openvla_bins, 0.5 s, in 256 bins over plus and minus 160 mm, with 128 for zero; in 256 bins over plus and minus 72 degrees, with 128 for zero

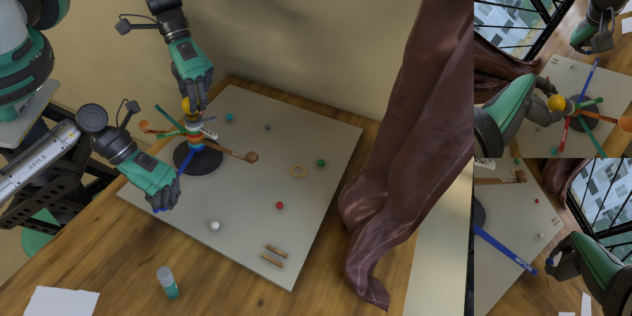R -155 95 644, -3 79 61, 97 18 -18, 8, tips 15 30 124, 16 61 126, 7 44 65, -10 42 57, -21 41 52. L -108 -132 721, 0 68 74, -56 -61 56, 34, tips 15 -21 124, 24 -70 125, 6 -70 124, -10 -43 56, -22 -42 51. Base. Camera 641, 0 -68 -74

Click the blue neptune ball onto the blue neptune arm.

118 124 131 128 129 129 0 128 128 128 128 128 128 128 128 128 128 128 128 128 128 128 128 128 128 128 128 128 50 128 128 128 128 128 128 128 128 128 128 128 128 128 128 128 128 128 128
